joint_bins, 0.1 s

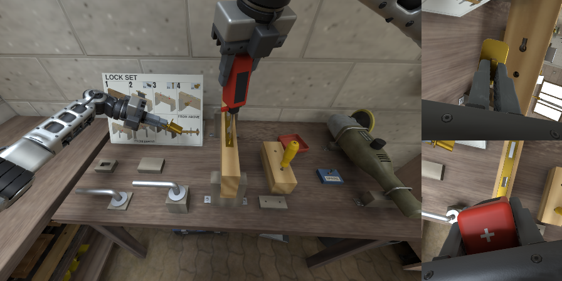R joints 102 24 -69 100 -92 100 52, 450 -35 1210, 35 15 -93, 41 -91 1, 42. L joints 55 38 -45 57 -64 75 2, 574 191 987, 14 -86 -48, -6 -50 87, 7. Torso joints 467. Base. Head 2 44. Camera 121 3 1344, 72 2 -69, 3 -100 0

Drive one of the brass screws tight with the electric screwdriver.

128 128 128 128 128 128 128 75 128 128 128 128 128 128 128 0 128 128 128 128 128 128
